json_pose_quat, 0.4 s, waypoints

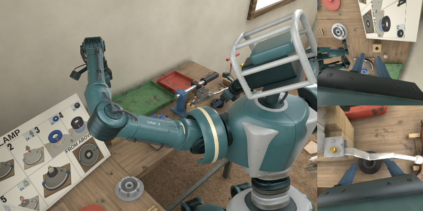R 483 -123 22, 45 28 -85, 54 -84 0, 81. L 342 487 283, 1 0 -100, 98 18 1, 34. Base. Camera -504 552 874, 75 -26 -61, -32 -95 0
{"right": {"position": [0.483, -0.123, 0.022], "rotation": [0.075, -0.923, -0.270, -0.264], "gripper": 0.081}, "left": {"position": [0.342, 0.487, 0.283], "rotation": [0.001, 0.642, 0.767, 0.003], "gripper": 0.034}, "base": [0.000, 0.000, 0.000]}

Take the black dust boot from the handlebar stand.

{"right": {"position": [0.484, -0.121, 0.019], "rotation": [0.076, -0.923, -0.270, -0.264], "gripper": 0.041}, "left": {"position": [0.341, 0.487, 0.284]}}
